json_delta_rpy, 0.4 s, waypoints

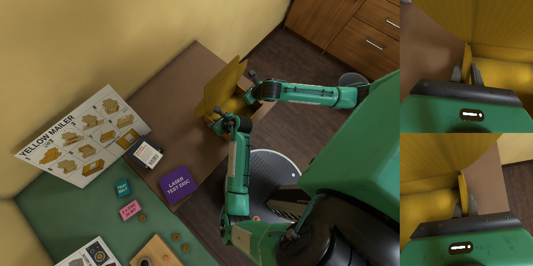R 475 -169 827, 55 -2 -83, 0 -100 2, 9. L 479 54 840, 62 11 -78, -1 -99 -15, 22. Base. Camera 267 288 1694, 24 -18 -95, -72 -70 -6

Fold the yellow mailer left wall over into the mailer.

{"right": {"position": {"x": 0.6, "y": -2.1, "z": -0.6}, "rotation": {"roll": -1.2, "pitch": -0.8, "yaw": -0.1}, "grip": 0.04}, "left": {"position": {"x": 0.2, "y": 1.6, "z": -1.0}, "rotation": {"roll": 1.3, "pitch": -0.2, "yaw": 0.6}, "grip": 0.00}}
